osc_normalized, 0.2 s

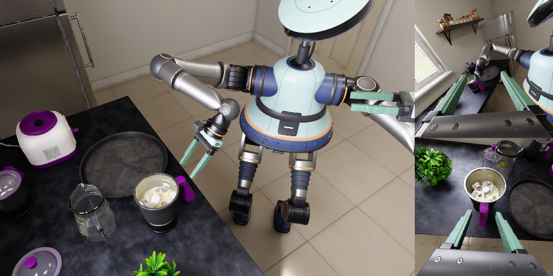R 451 -312 207, 44 -46 -77, -72 -70 0, 55. L 363 117 477, -13 -98 -17, -95 17 -26, 80. Camera 1047 -122 956, -69 -15 -70, -21 98 0

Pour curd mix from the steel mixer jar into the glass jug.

[0.051, -0.053, -0.226, 0.028, 0.030, 0.008, -0.18, 0.000, 0.000, 0.000, 0.000, 0.000, 0.000, -1.00]
